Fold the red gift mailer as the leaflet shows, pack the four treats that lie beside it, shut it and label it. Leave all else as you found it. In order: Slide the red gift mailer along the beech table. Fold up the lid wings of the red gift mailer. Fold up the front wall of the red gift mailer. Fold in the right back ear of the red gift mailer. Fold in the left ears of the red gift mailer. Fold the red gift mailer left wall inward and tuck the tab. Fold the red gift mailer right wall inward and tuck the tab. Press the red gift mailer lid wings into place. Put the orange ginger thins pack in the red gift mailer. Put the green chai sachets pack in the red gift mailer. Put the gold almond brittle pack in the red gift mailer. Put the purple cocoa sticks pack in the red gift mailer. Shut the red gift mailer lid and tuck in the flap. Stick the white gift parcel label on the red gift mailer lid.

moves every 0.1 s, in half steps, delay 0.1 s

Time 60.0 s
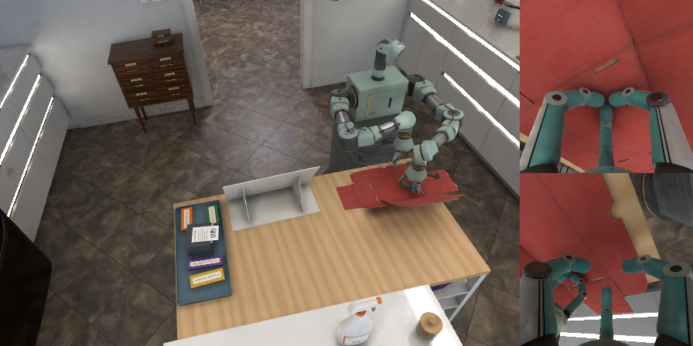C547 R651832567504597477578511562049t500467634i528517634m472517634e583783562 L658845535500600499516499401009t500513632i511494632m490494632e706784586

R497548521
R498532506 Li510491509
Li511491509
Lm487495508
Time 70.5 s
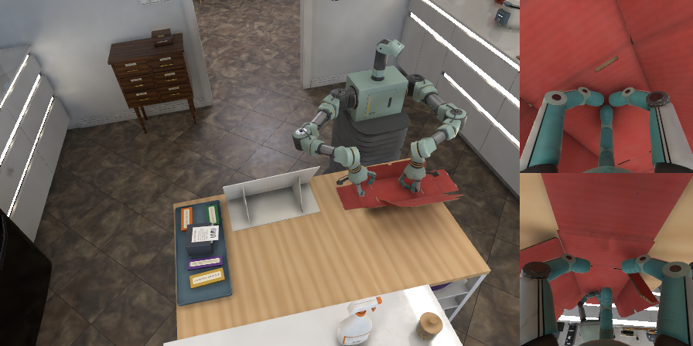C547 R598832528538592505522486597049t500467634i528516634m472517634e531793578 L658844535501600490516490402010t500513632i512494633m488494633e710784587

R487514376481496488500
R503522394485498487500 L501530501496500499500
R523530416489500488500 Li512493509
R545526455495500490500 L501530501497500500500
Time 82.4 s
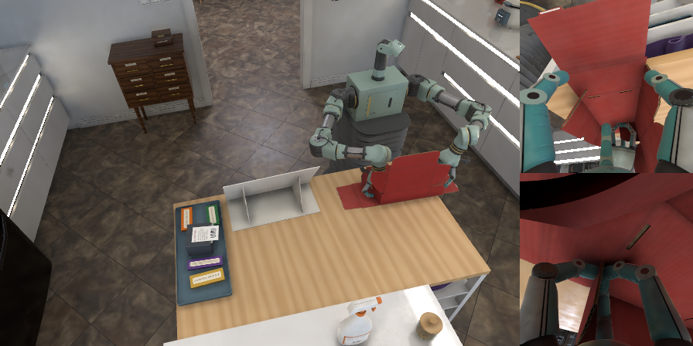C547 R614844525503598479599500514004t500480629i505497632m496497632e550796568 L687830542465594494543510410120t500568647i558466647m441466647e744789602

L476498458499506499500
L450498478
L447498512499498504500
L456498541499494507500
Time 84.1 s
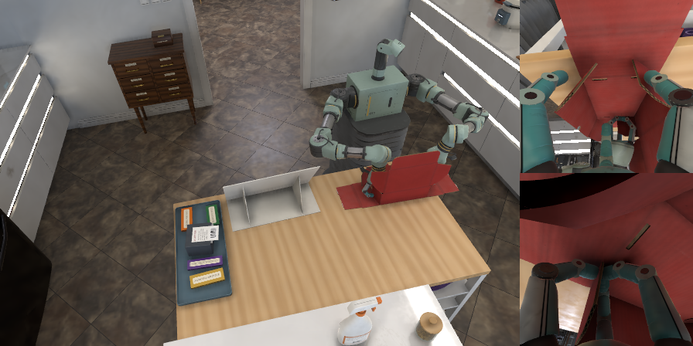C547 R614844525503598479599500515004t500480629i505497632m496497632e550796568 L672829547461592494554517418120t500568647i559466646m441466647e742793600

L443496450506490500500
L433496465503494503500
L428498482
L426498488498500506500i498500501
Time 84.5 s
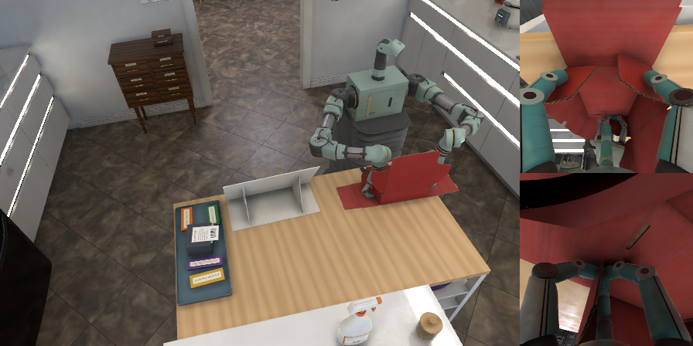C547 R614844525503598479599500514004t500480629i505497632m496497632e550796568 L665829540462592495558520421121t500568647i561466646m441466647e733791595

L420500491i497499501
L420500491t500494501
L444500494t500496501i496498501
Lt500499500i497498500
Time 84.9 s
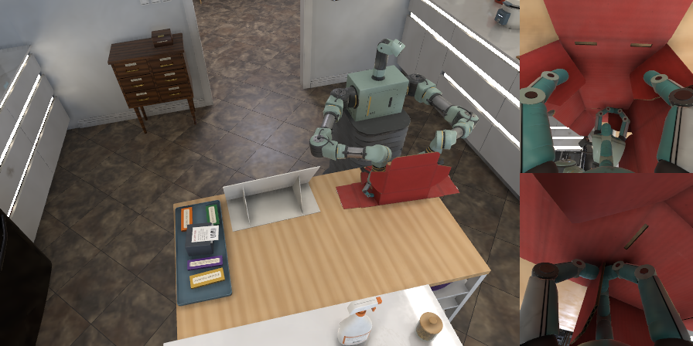C547 R614844525503598479599500515004t500481629i504497632m495497632e550796568 L653828538460591494558520421119t500566647i560467647m441466647e724791591

hold
Lt500501500
Lt500502500i500499500
Lt500503500i501499500
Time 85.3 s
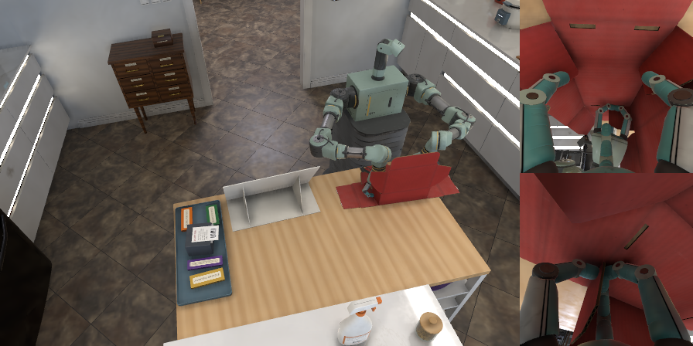C547 R614844525503598479599500515004t500481629i504497632m495497632e550796568 L650828538460591494558520421117t500565647i557466647m441466647e721791590

L511500499t500493500i493504500m507504500
L532500497501502499500t500489500i491506500m510506500
L553500494501504499500i491506500m510506500
L566500492500504497500t500494500i491506500m510506500
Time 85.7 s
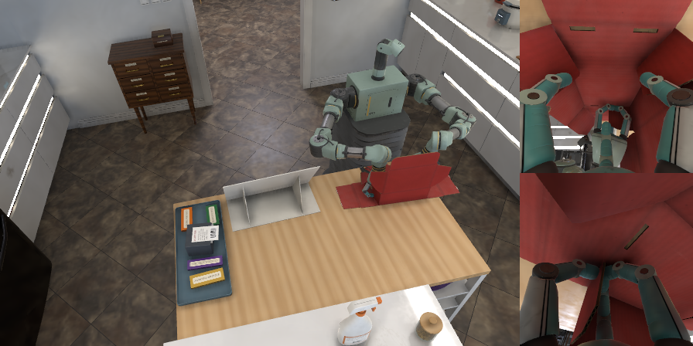C547 R614844525503598479599500515004t500481629i504497632m495497632e550796568 L651828538460591494558520421105t500559647i552469647m447469647e722791590

L571500496500504497500i490506500m510506500
L577498501501502496500t500497499i490506498m510506499
L581498505502500494500t500495499i490506494m510506495
L584498508504494493500t500493500i490506490m510506491
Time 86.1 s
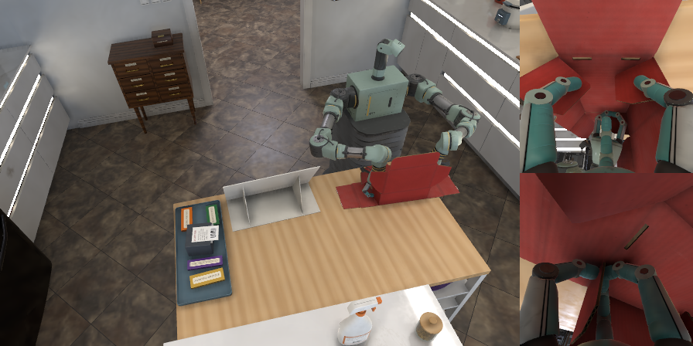C547 R614844525503598479599500515004t500481629i504497632m495497632e550796568 L663829537461592495556520420083t500553647i541476646m458476647e729790593

L577500509507484493500t500489495i495503494m508505490
L564502509510470495500t500488492i496502494m504502494
L553504507514462496500t500489489i497502495m503502495
L546504506515456498500t500495494
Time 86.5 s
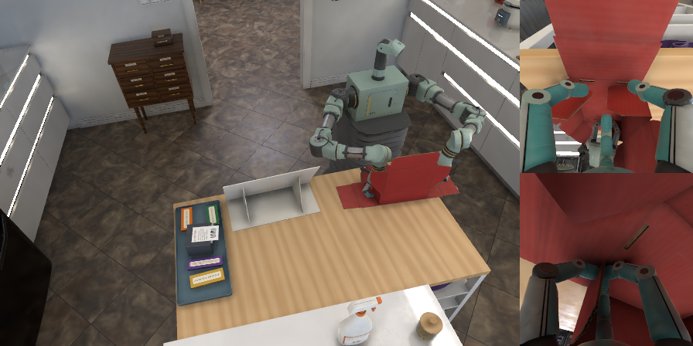C547 R614844525503598479599500515004t500481629i504497632m495497632e550796568 L676829538465593495563520425059t500541642i531482638m469483637e736789597

L543504506515454498500t500497497
L540504506515454498500t500498498
L541506505515454498500t500495499i496502498m504502498e515510508
L541506505517454496500t500491499i488507494m513507494
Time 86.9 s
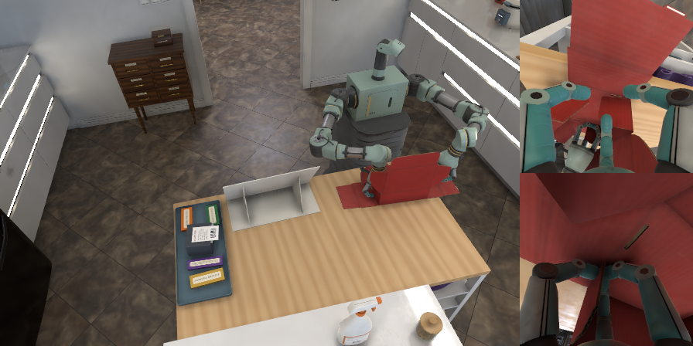C547 R614844525503598479599500515004t500481629i504497632m495497632e550796568 L683830539467594495580525445051t500534636i528484634m471484634e741789599

L541506505517454496500t500501500i501500501m499499501
L543504506514454496500t500503499m496498502
L543504506515454498500i507496503m493496503
L541504505515456498500
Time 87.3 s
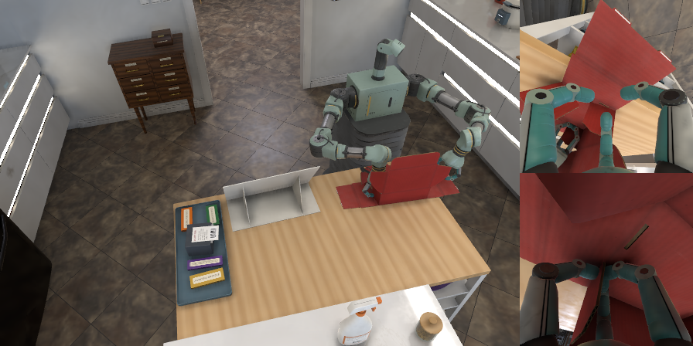C547 R614844525503598479599500515004t500481629i504497632m495497632e550796568 L691831540470595495592527471044t500532635i525486633m475485633e744790601

L543506503515456498500
L541506505515454498500
L541514505514460496500
L540526506510472495500
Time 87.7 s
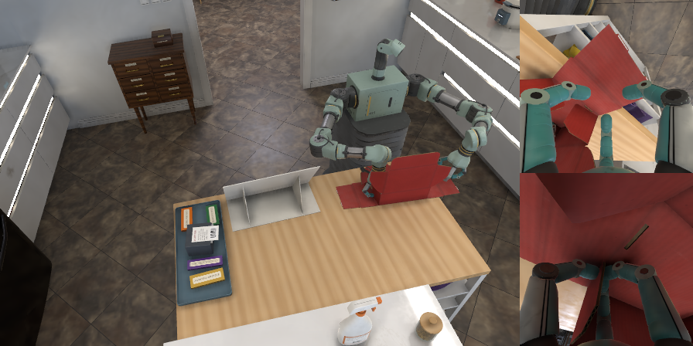C547 R614844525503598479599500515004t500481629i504497632m495497632e550796568 L698832541473596496596527498050t500533634i529484634m472484634e746791603

L539540505
L533546505503494497500
L526540504
L514524502
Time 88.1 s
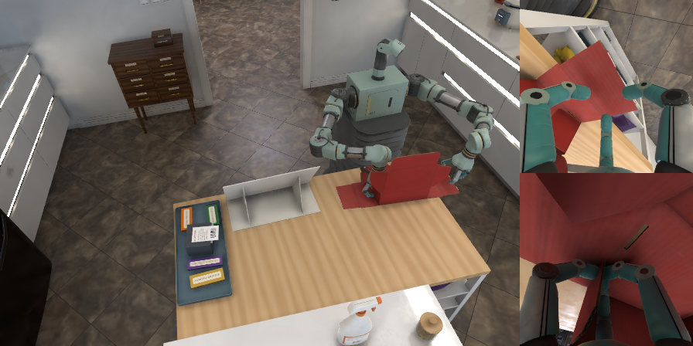C547 R614844525503598479599500515004t500481629i504497632m495497632e550796568 L705837542475597497596525511050t500533634i529484634m472484634e749793606

hold
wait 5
L497498500
hold
hold
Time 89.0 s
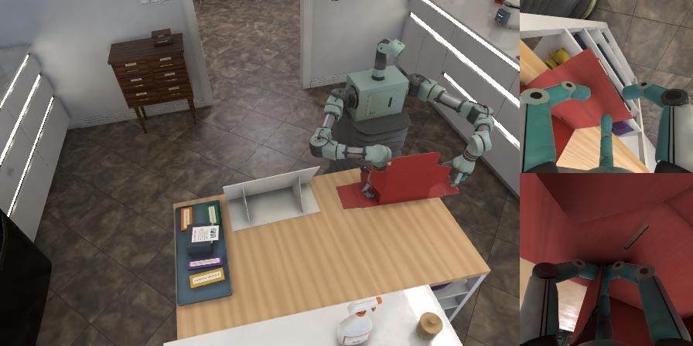C547 R614844525503598479599500515004t500481629i504497632m495497632e550796568 L706841542475597497596525512050t500533634i529484634m472484634e750795606

L493508499
L487518499500500497500
L479518500
L474510499
L476502497500500500500
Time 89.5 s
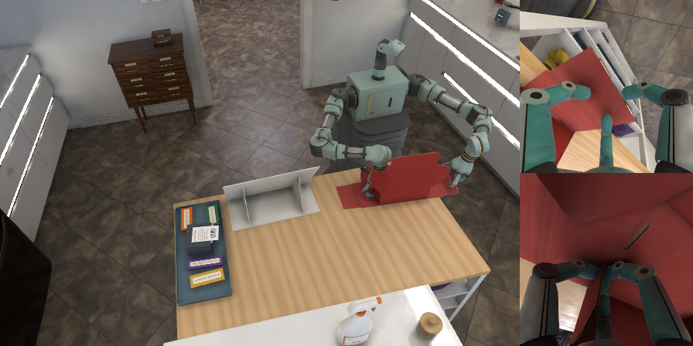C547 R614844525503598479599500515004t500481629i504497632m495497632e550796568 L705843542476597497596524512050t500533634i529484634m472484634e749796606

L479500497
L483498498
L487494499t500497499
L490488499
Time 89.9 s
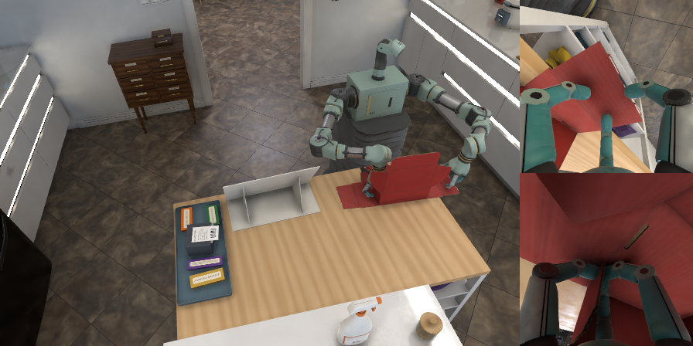C547 R614844525503598479599500515004t500481629i504497632m495497632e550796568 L702843541476597497596524512052t500537635i529484634m472484634e748797605

L493482499t500493498
L492478501t500492497
L492474501t500491497
L487468499500502503500
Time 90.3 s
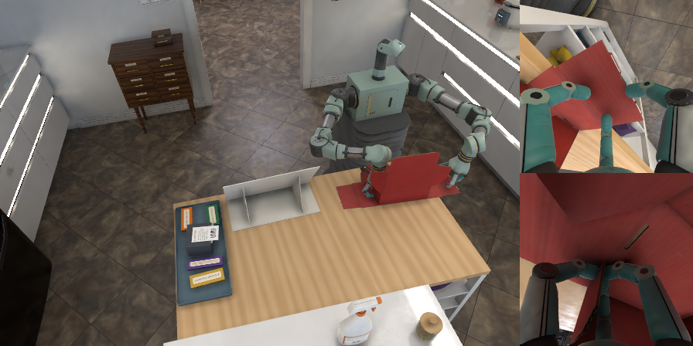C547 R614844525503598479599500515004t500481629i504497632m495497632e550796568 L702841541476597497596524512053t500537636i529484634m472484634e748795604

L482462500500502506500t500491496
L477456499t500490496
L470454498499500507500t500489496
L462454498499500510500t500489496
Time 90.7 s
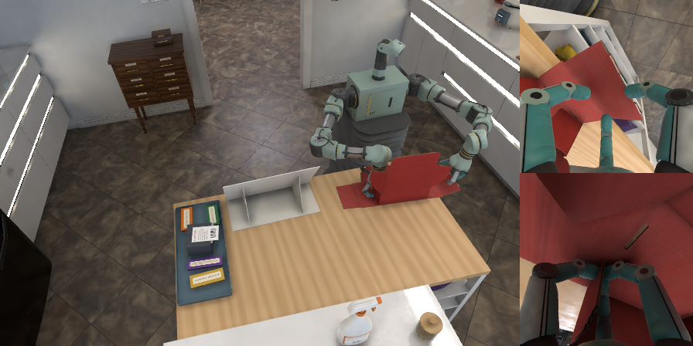C547 R614844525503598479599500514004t500481629i504497632m495497632e550796568 L701836541475597497596525512052t500536635i529484634m472484634e747792604

L454458497499500513500t500489496
L447464496499502513500t500489497
L442472494499502513500
L439482494499502513500t500496501
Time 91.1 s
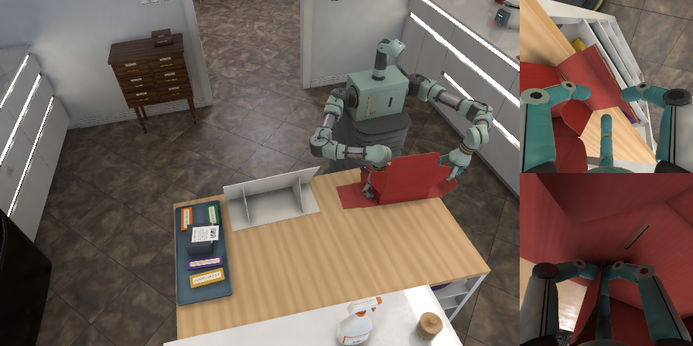C547 R614844525503598479599500515004t500481629i504497632m495497632e550796568 L696828541470595496595530512047t500529630i529484634m472484634e745789603

L442488494t500500503
L443494495501500508500t500503504
L446498495499500507500t500505504
L461502495t500507504
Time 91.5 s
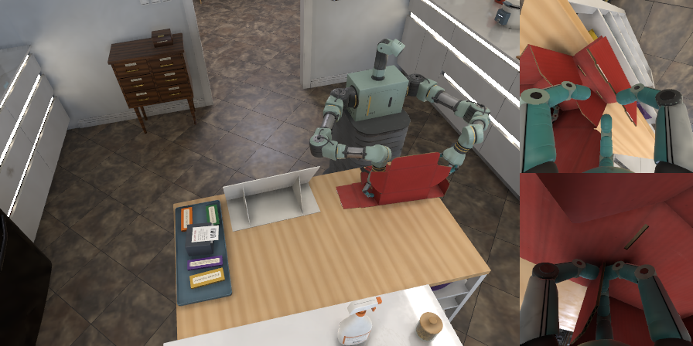C547 R614844525503598479599500515004t500481629i504497632m495497632e550796568 L686825540465594496593535511044t500524630i529484634m472484634e741789600

Lt500508504
Lt500509504
Lt500509504
Lt500509504
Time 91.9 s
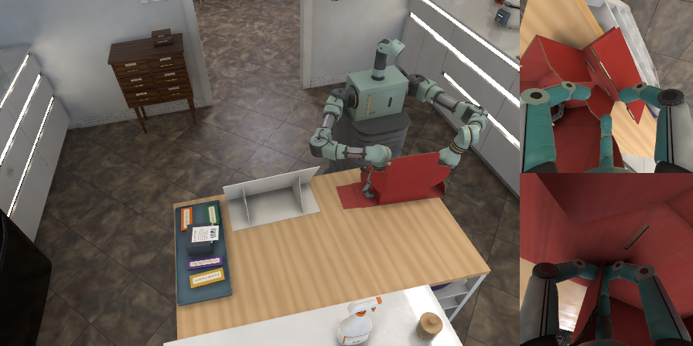C547 R614844525503598479599500515004t500481629i504497632m495497632e550796568 L681824539463593495592537511047t500528631i529484634m472484634e739790598

Lt500509505
hold
Lt500509505
Lt500509505
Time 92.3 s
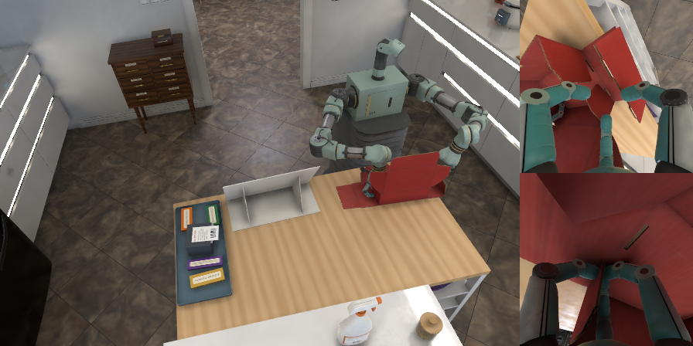C547 R614844525503598479599500515004t500481629i504497632m495497632e550796568 L681824539463593495592537511048t500531632i529484634m472484634e739790598

Lt500509505
L500508500t500509505
L514502502t500514510i506496509m493496509
L549490505501500496500t500525514i510494512m489494512
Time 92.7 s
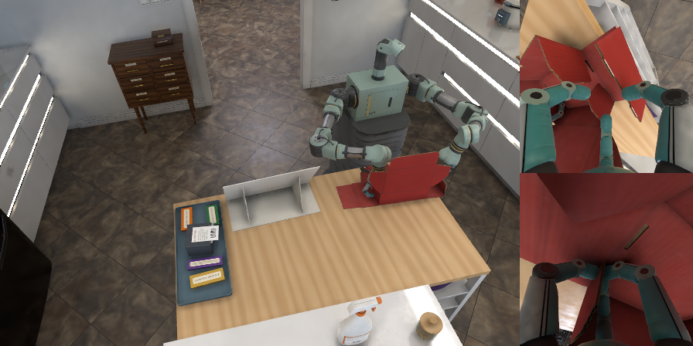C547 R614844525503598479599500515004t500481629i504497632m495497632e550796568 L681824539463593495592537511049t500532633i529484634m472484634e739790598

L583484509501500493500i510494511m490494511
L607490512502500491500t500520508
L613500511502500491500t500508502
L614500513502500489500t500496500
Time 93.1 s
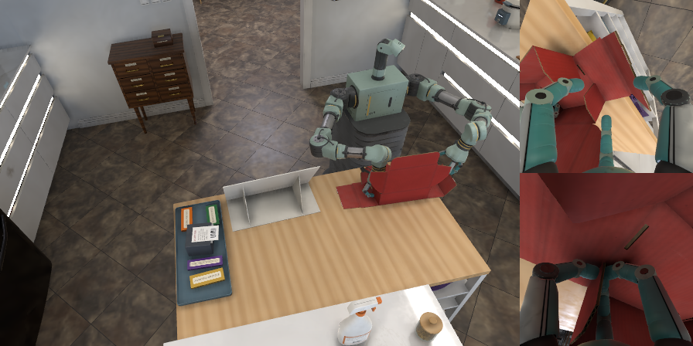C547 R614844525503598479599500515004t500481629i504497632m495497632e550796568 L692821540467594496594533511082t500555647i540477646m460477646e744786602

L611512513502500483500t500492499
L604530512503500476500t500492500
L584548510504500469500
L551560505504500469500e501510501
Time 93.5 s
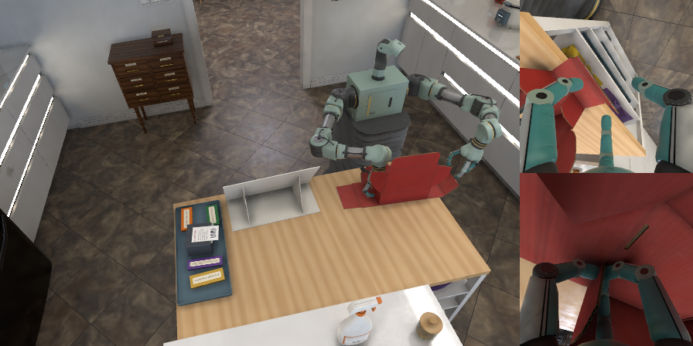C547 R614844525503598479599500515004t500481629i504497632m495497632e550796568 L711823542475597497596525511078t500548646i540477647m460477647e751783607

L519566503504500469500e488524487
L497568500504500471500e482528484
L490558499501500477500
L492536501502500486500
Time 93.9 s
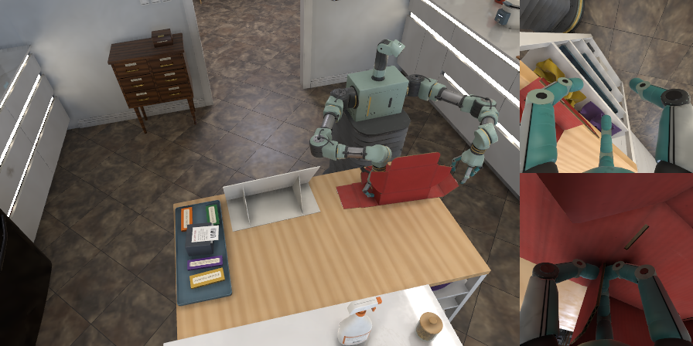C547 R614844525503598479599500515004t500481629i504497632m495497632e550796568 L718834543492600499599508512077t500546647i540477647m460477647e751786607

L494516500
hold
hold
hold
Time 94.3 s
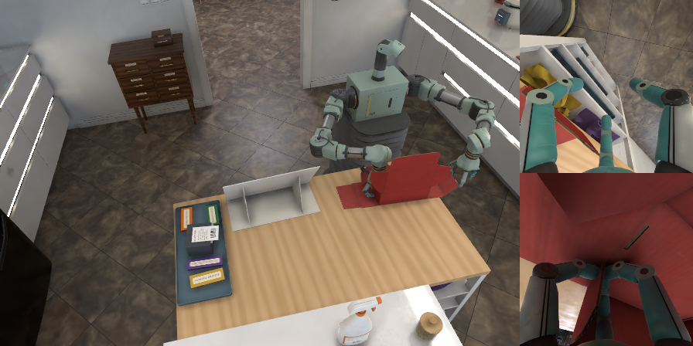C547 R614844525503598479599500515004t500481629i504497632m495497632e550796568 L717839543498600500599502512077t500546647i540477647m460477647e749787606

L467500495t500508500i507496500m493496500
L437502493t500516500i514492500m486492500
L414502491499500504500t500523500i520488500m480488500
L416500492499500507500i517490500
L432498496498500514500i512492499m490494499
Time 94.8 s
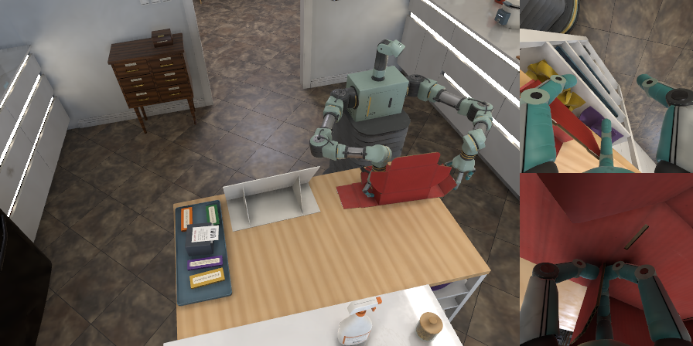C547 R614844525503598479599500515004t500481629i504497632m495497632e550796568 L710839542498600500599502512106t500561647i552470647m448470647e746788603

L451492502498500520500i507495499
L466484508498500530500
L474476514495500536500
L474472520495500539500i503494498
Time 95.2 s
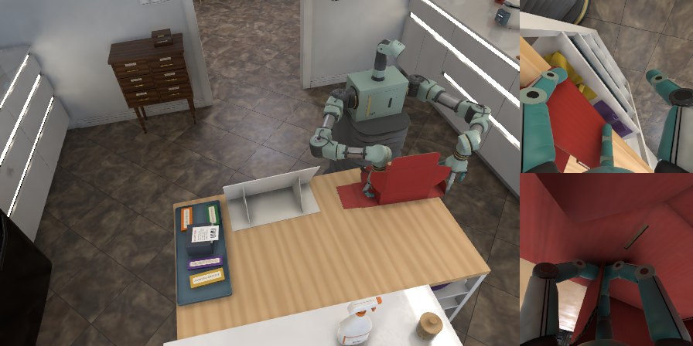C547 R615844525503598479599500515004t500481629i504497632m495497632e550796568 L701838542488599499599512512124t500570647i562468647m439468647e744791602

L472466526497500537500i503493498
L468462533497500527500i502493498m499494499
L464460540497500519500i500494499m499493500
L457462561493498507500i497501500m500493499
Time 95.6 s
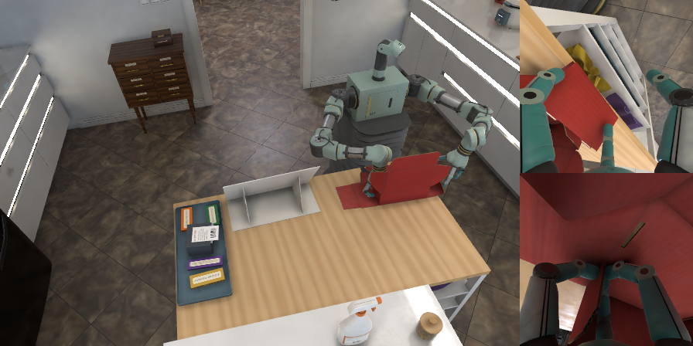C547 R615844525503598479599500515003t500481629i504497632m495497632e550796568 L696833545468595496594532512128t500571647i565463646m438468647e750795606

L452466575489494504500i497503501m501493500
L453478568483488501500
L459488546480484501500i498502501m502497500
Rm526491475 L463496526477482501500m502501500
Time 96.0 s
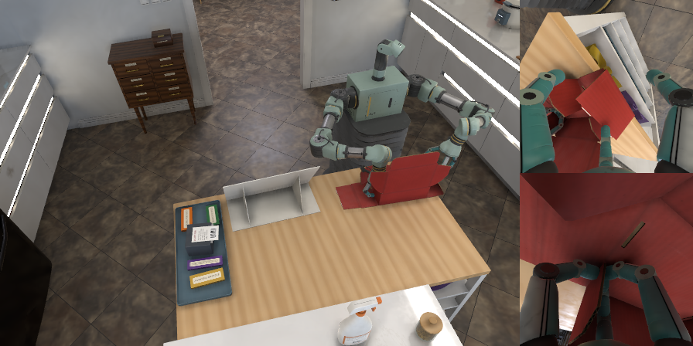C547 R615844525503598479599500515003t500482629i504497632m495497633e550796568 L689828556465593489592536513129t500571647i562464646m438461646e754797610

L464498516477482501500m501504500
L465502512474482499500
L464504508473480497500
L461506508476474497500
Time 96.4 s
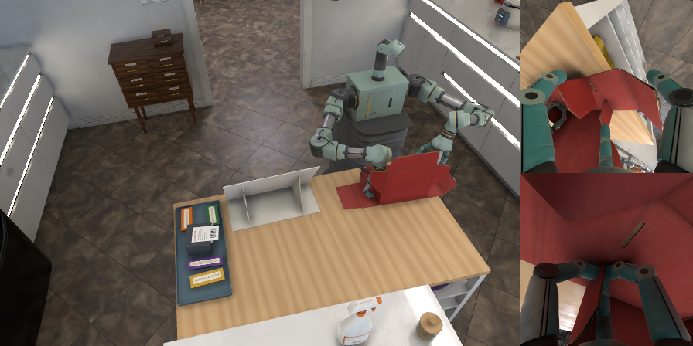C547 R615844525503598479599500515003t500482629i504497632m495497633e550796568 L684827559467590473591538517126t500571647i561464647m439463646e756801612

L459504504482470500500
L469502481492476503500m500501500
L479498452498486506500
L490496430502498507500
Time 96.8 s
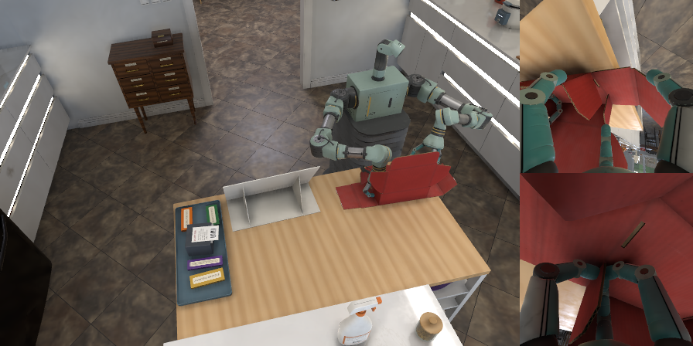C547 R615844525503598479599500515003t500482629i504497632m495497633e550796568 L678828559473587458588540526126t500571647i561465647m439464646e753803610

L493496427502504507500
L495496448
L497498473
L498498490499500501500
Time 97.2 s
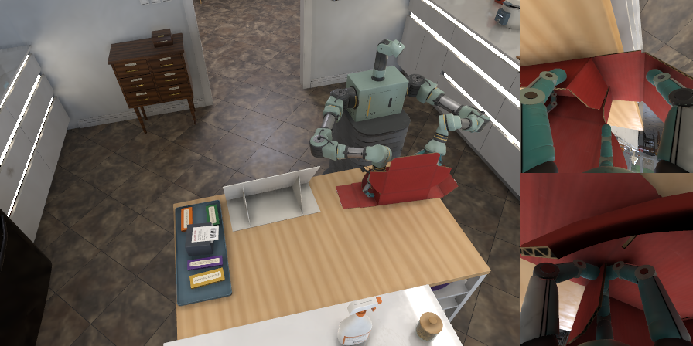C547 R615844525503598479599500514003t500482629i504497632m495497633e550796568 L676828548470586459586543527126t500571647i562465646m439465646e749804606

hold
Li498499500
hold
L499490507
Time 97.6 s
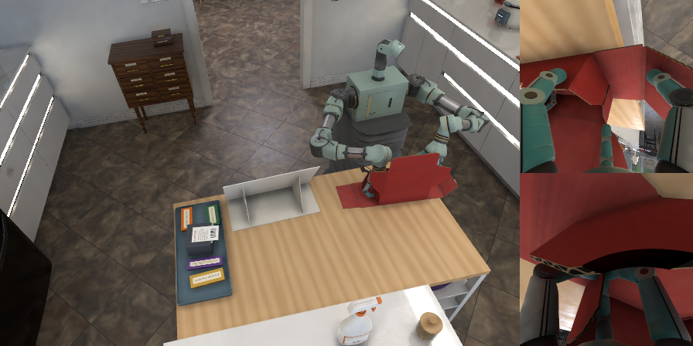C547 R615844525503598479599500514003t500482629i504497632m495497633e550796568 L676828547469586459586544526126t500571647i562465646m439465646e749804606

L497472519i497498500
L500448527
L506428527
L526428515505504497500
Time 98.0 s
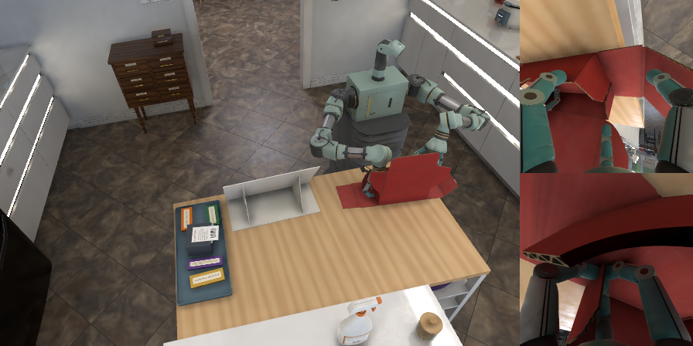C547 R615844525503598479599500514003t500482629i504497632m495497633e550796568 L676823550469586459586544526125t500571647i560464646m439465646e749802606

L552442501514512493500i501501500
L579466487522522490500
L593488476529528488500
L602506470532530485500
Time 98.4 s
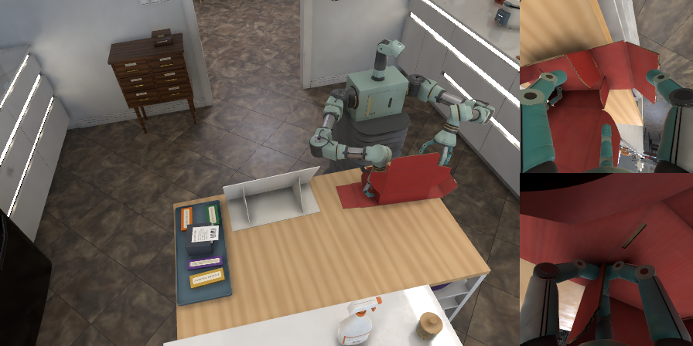C547 R615844525503598479599500514003t500482629i504497632m495497633e550796568 L686814550470590468589539523125t500571647i560464646m439465646e752793608

L601512467533530484500
L606522468532528485500
L610532469526524488500
L609552473518518492500
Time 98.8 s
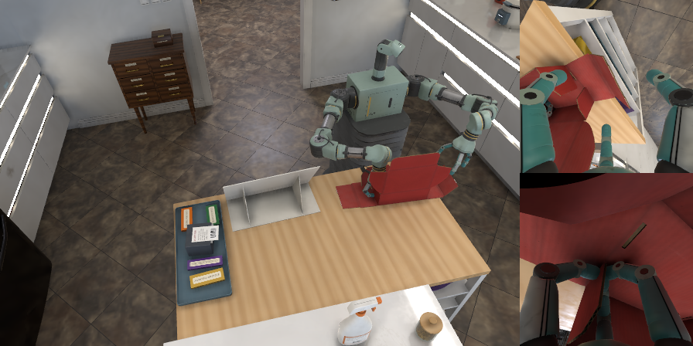C547 R615844525503598479599500514003t500482629i504497632m495497633e550796568 L703817546473596490595528514125t500571647i561465646m439465646e752785609

L601570477
L574586483503504500500
L537594488
L504596493499500504500
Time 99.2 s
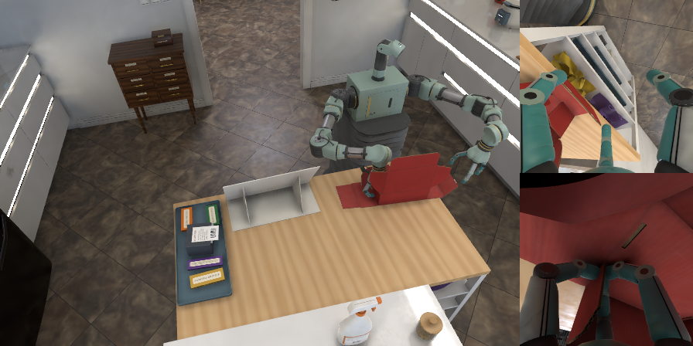C547 R615844525503598479599500514003t500482629i504497632m495497633e550796568 L719829542474597498596526510125t500571647i561465646m439465646e753785609

L481596497498500506500
L477578499499500507500
L484548500
hold
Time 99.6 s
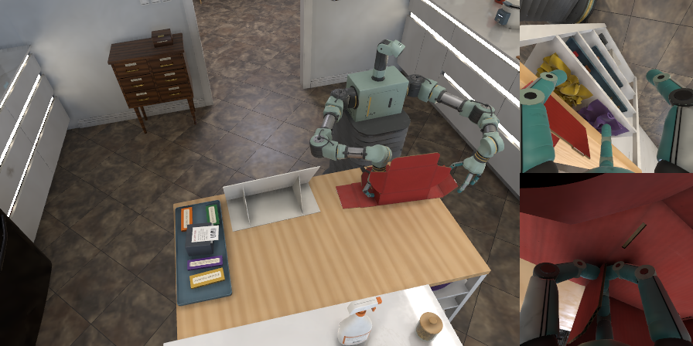C547 R615844525503598479599500514003t500482629i504497632m495497633e550796568 L717844541471596497595529509125t500571647i561465646m439465646e754796610

hold
hold
hold
L474510499499498504500
L452518497499498510500
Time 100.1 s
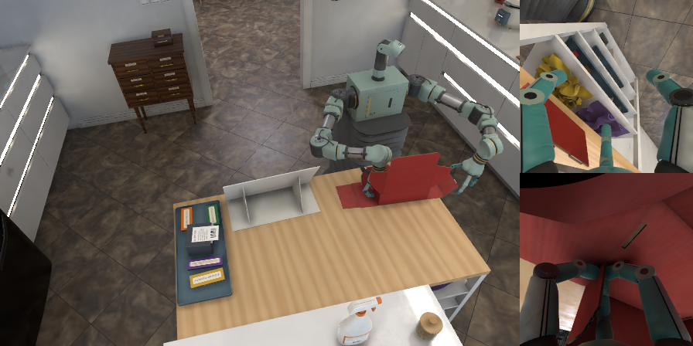C547 R615844525503598479599500514003t500482629i504497632m495497633e550796568 L717846541470596497595530509125t500571647i561465646m439465646e754798610

L433522494498498514500
L433514494498500517500
L440506495498500514500
L449500498499500510500
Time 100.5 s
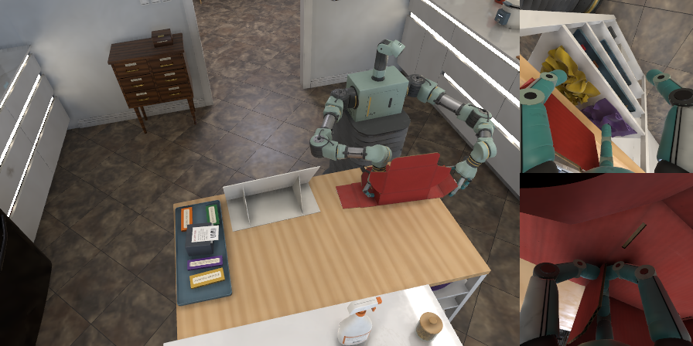C547 R615844525503598479599500514003t500482629i504497632m495497633e550796568 L707849540463593496592537510125t500571647i561465646m439465646e752802609

L463486497
L476476497500500503500
L486464498500500500500
L489458501500500497500
